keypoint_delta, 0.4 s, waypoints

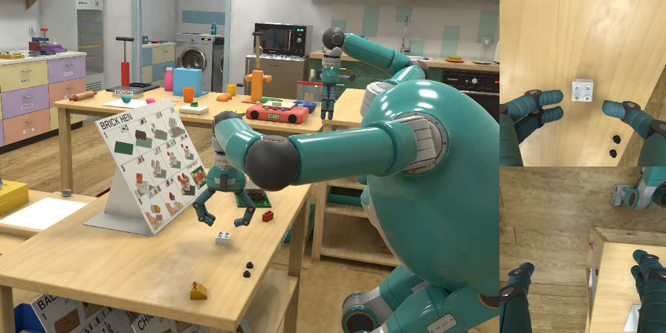R 271 307 1776, 0 100 -1, -13 -1 -99, 126, tips 0 -75 146, 12 74 147, -12 74 147. L -35 485 1181, 0 100 0, 99 0 -13, 45, tips 0 32 130, 12 -30 130, -12 -31 131. Base. Camera 1251, 1 28 96, 100 -5 0

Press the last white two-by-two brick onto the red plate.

R500500499500499501500501501 L501505501504500499495499500t500500501i500499500m500500500 B500500500
